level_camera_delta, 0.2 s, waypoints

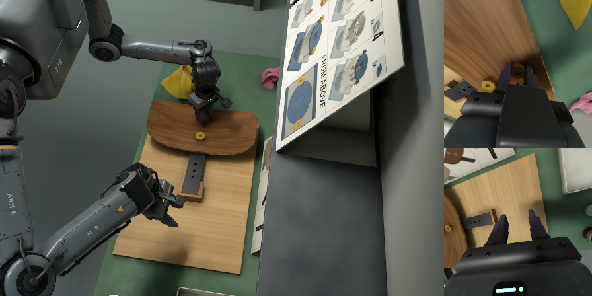R -76 1162 583, 41 91 5, -20 14 -97, 44. L -3 1264 1004, 0 100 1, 74 0 68, 30. Base. Camera 1349, 4 82 57, 100 -5 0

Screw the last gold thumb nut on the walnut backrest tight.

R500500500500500500500 L500500500500500500515 B500500500
